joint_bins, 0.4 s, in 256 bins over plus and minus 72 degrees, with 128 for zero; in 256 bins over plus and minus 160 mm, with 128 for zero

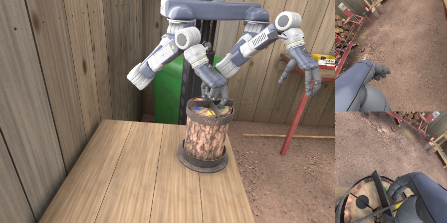R joints 55 61 -52 103 67 -92 -5, 495 -226 245, 1 1 -100, 82 58 1, 37, tips 15 22 124, 24 75 125, 6 73 125, -10 41 61, -22 40 55. L joints -52 69 43 93 -57 -98 -8, 542 78 302, 0 0 -100, -99 -17 0, 96, tips 15 12 123, 21 -106 124, 4 -106 125, -13 -107 122, -28 -104 102. Torso joints 551. Base. Camera 1109 -599 586, -83 28 -48, 29 95 5

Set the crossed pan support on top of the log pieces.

128 144 140 130 143 116 137 158 128 115 128 128 137 128 128 139 128 128 128 130 128 128 130 128 128 128 128 128 128 128 255 128 128 128 128 128 128 128 128 128 128 128 128 128 128 128 128 128 128 128
